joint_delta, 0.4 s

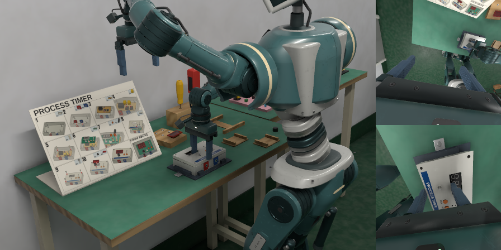R joints 67 0 -96 91 66 -85 3, 341 87 60, 2 0 -100, 100 0 2, 60. L joints 1 121 24 113 129 -98 33, 321 345 438, 0 0 -100, 0 -100 0, 110. Torso joints 449. Base. Camera -751 1198 818, 67 -64 -38, -71 -71 -4

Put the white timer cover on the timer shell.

R496499497495496505498490 L499500500499500500499500 B500500500
